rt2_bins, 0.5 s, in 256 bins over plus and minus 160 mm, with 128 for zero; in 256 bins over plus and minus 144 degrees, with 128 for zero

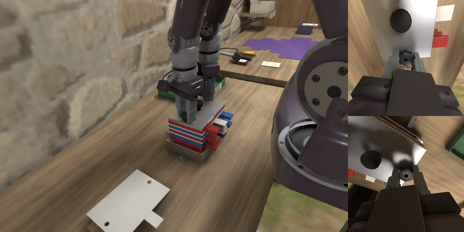R 394 -122 966, 0 -1 -100, 64 -77 0, 32. L 393 22 966, -1 0 -100, -96 27 1, 31. Base. Camera 109 478 1324, 49 -67 -56, -83 -55 -6

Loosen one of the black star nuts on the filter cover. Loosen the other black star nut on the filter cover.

0 128 128 128 128 128 182 255 128 128 128 128 128 181 255 128 128 128
